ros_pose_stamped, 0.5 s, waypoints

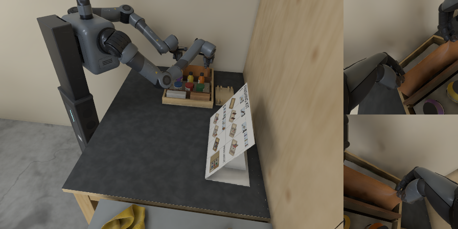R 683 -292 950, 9 9 -99, 87 47 12, 0, tips 17 43 122, 24 57 124, 6 55 124, -14 43 56. L 567 -145 953, 3 -5 -100, -85 -53 0, 0, tips 17 -44 121, 25 -58 124, 6 -57 124, -14 -43 56. Base. Camera -444 -1139 1679, 53 55 -64, 73 -68 1
right_pose: {position: {x: 0.6826, y: -0.2919, z: 0.9497}, orientation: {x: 0.510, y: 0.858, z: 0.064, w: 0.015}}
right_gripper: {position: 0.0000}
right_thumb: {thumb_x: 0.0169, thumb_y: 0.0435, thumb_z: 0.1218}
right_index: {index_x: 0.0244, index_y: 0.0570, index_z: 0.1243}
right_middle: {middle_x: 0.0056, middle_y: 0.0552, middle_z: 0.1241}
right_ring: {ring_x: -0.0136, ring_y: 0.0428, ring_z: 0.0561}
left_pose: {position: {x: 0.5666, y: -0.1452, z: 0.9529}, orientation: {x: 0.874, y: -0.485, z: 0.025, w: 0.012}}
left_gripper: {position: 0.0000}
left_thumb: {thumb_x: 0.0173, thumb_y: -0.0442, thumb_z: 0.1207}
left_index: {index_x: 0.0245, index_y: -0.0581, index_z: 0.1241}
left_middle: {middle_x: 0.0056, middle_y: -0.0567, middle_z: 0.1238}
left_ring: {ring_x: -0.0136, ring_y: -0.0428, ring_z: 0.0561}
base: {forward: 0.0000, left: 0.0000, turn_left: 0.000}

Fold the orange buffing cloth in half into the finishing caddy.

right_pose: {position: {x: 0.7000, y: -0.2768, z: 0.9354}, orientation: {x: 0.508, y: 0.858, z: 0.075, w: 0.020}}
right_thumb: {thumb_x: 0.0200, thumb_y: 0.0663, thumb_z: 0.1108}
right_index: {index_x: 0.0235, index_y: 0.0445, index_z: 0.1185}
right_middle: {middle_x: 0.0056, middle_y: 0.0428, middle_z: 0.1177}
right_ring: {ring_x: -0.0134, ring_y: 0.0426, ring_z: 0.0562}
left_pose: {position: {x: 0.5842, y: -0.1307, z: 0.9383}, orientation: {x: 0.874, y: -0.485, z: 0.025, w: 0.012}}
left_thumb: {thumb_x: 0.0200, thumb_y: -0.0634, thumb_z: 0.1115}
left_index: {index_x: 0.0235, index_y: -0.0455, index_z: 0.1191}
left_middle: {middle_x: 0.0056, middle_y: -0.0454, middle_z: 0.1182}
left_ring: {ring_x: -0.0135, ring_y: -0.0429, ring_z: 0.0560}
